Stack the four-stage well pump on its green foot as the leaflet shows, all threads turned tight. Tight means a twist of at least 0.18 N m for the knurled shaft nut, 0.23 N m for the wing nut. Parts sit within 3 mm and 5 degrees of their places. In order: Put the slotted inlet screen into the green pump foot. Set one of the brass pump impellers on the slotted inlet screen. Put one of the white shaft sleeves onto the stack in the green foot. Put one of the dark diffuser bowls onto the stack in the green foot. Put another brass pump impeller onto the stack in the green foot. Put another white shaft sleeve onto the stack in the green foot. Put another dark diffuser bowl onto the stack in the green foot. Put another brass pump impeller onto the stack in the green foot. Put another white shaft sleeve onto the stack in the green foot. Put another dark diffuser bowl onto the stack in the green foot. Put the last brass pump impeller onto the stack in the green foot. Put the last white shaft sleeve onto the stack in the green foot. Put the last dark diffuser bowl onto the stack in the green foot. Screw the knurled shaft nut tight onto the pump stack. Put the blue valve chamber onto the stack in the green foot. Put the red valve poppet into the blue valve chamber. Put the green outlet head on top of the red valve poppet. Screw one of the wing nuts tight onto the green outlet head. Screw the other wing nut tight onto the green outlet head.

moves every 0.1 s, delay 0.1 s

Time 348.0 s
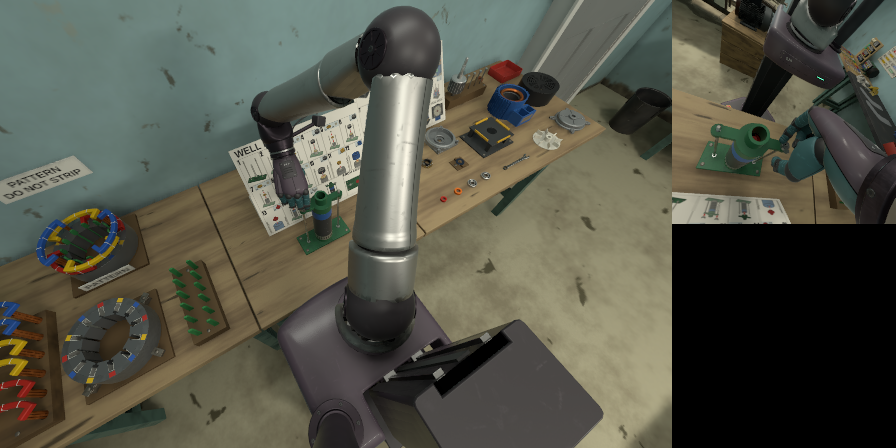C560 R479653353508600502527500404014t515525624i516565624m506543574r490540566l479539559e520549336 E469560

R488501498i498507501
hold
R501499499i499499500
R507499498i500496500
R508499498i500495500
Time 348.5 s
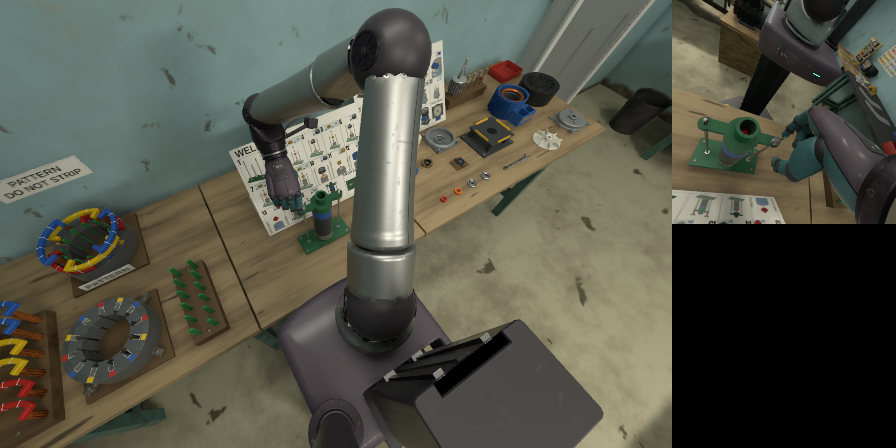C560 R476653352508600502527500404020t515525624i514576626m506543574r490540566l479539559e518550337 E469560

Ri500495499
Ri500496499
hold
hold
R502500498499500502500t500503501i500495500
R504500496499500504500
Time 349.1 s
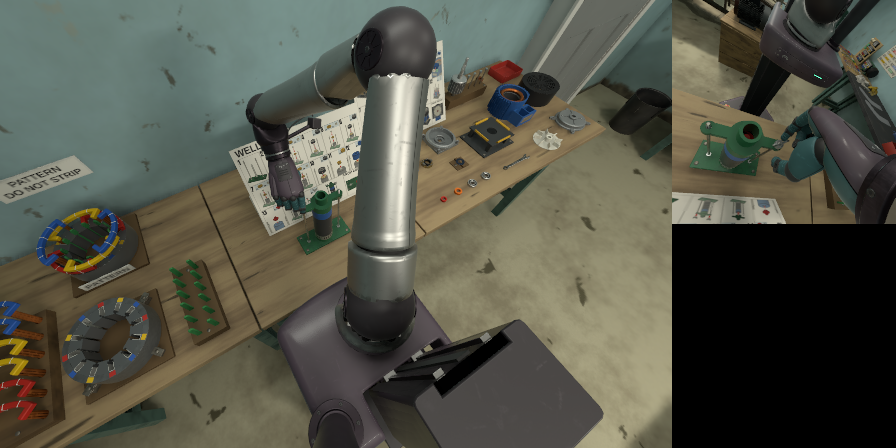C560 R477653352508600502527500404017t515525624i515570625m506543574r490540566l479539559e519549336 E469560

R505500495499501506500t500503500i501495500
R505499495499503507500t500502500i500499500
R504499496499509505500t501511497i502490497m500500499r500500499l500500499
R503499497499517503500t502523492i503478492m500500497r500500497l500500498
R501500499500535501500t500503499i500496499m500500501r499500500l500501500
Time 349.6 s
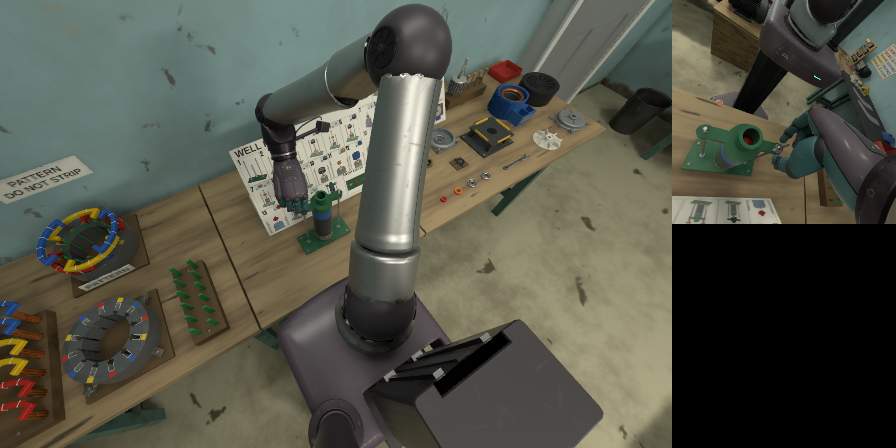C560 R479653350501600500523500403008t515530624i515564625m506543574r490540566l479539559e523548334 E469560

R501500499500553501500t500502500i500499500m500500499r500500499l500501499e518487482
R501501499500566500500t501499501i500500501m500500498r500501498l500501499
R501501500500571500500t501500500i500499500r500500497l500500498
R501501500500572500500t502502499i500498499m500500497r500500497l500500498
R501501500500571501500t503503499i501497498m500500497r500500497l500501498
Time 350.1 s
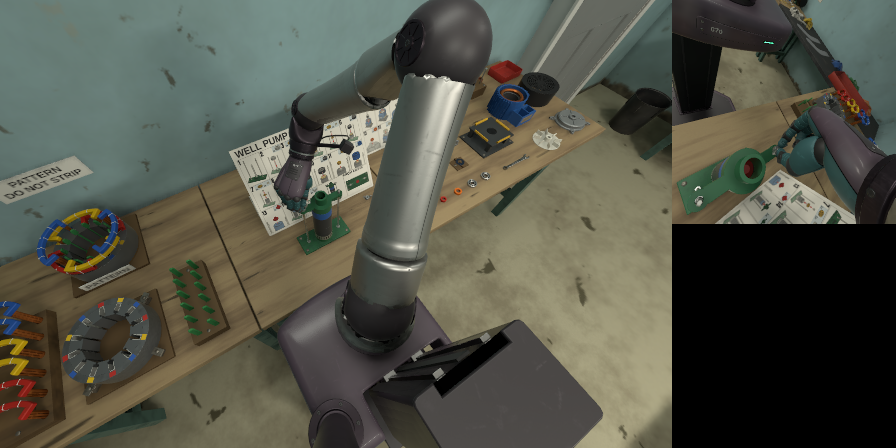C560 R478653350500600500449500414000t513539621i517554623m507543571r490541563l478540557e530542326 E469560

R501501500500567501500i500497499m500500497l501501498
R502501500500561500500t503502500i500497500m500500497r500501497l501501498
R502501500500550500500t504498501i499501501m500500497l500501498
R502501500500539500500m500501499l500500499
R502502500500531500500t505499501i499500500
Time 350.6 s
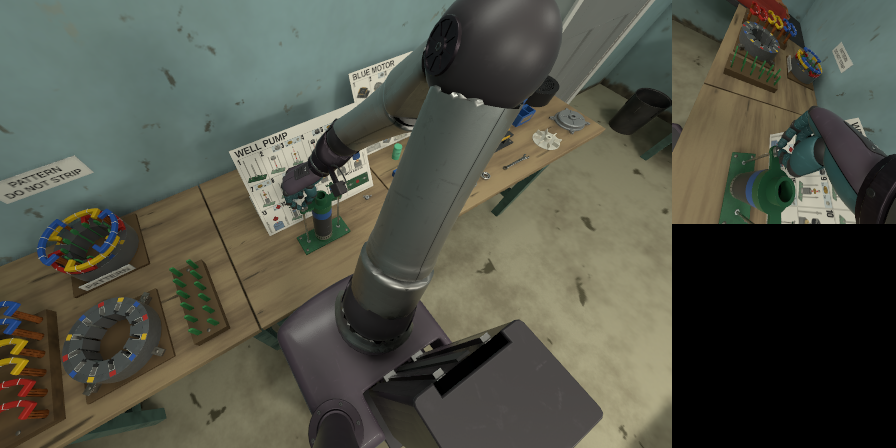C560 R478653350500600500400500493000t510540621i517554623m507544566r490541559l479541554e533533308 E469560

R502502500500528500500t505498502i499501501m500501500r500501500
R502502500500527500500t506496502i499503501
R502502501501526500500i499504501m500500501r500500501
R502502501501526500500t507495502i498505501m500499502r500499502l501499501
R502501501500526500500t507494503i498506502m500499503r500499503l501499502
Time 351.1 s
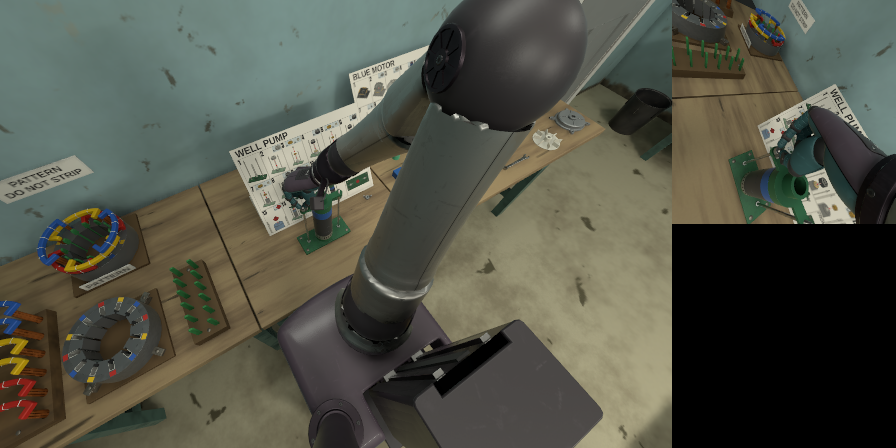C560 R478653350499600500407500536000t508539621i517554623m507545566r490542559l478541553e530530299 E469560

R502501501500527500500m500499503l500499503
R503501501500525499500m500500503r500500502
R504502501500518499500t509494503i498507502r500500502l500500502
Rm500500502
Rt509493503r500500502
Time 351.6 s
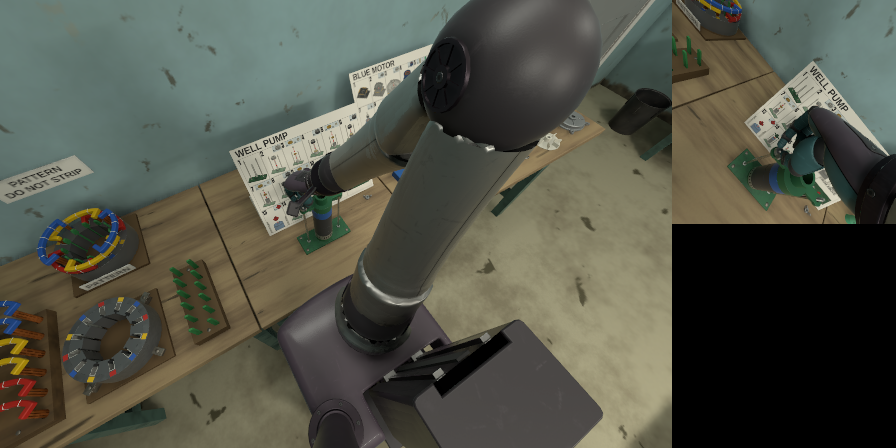C560 R478653351499600500425500566000t506539621i517554623m507544570r490541562l478540557e529528294 E469560

hold
Rm500500501l500500501
hold
R504501501500498500500t509492503i498508502
R504501501500495500500t509491503i498509502m500500502r500499501l500500501
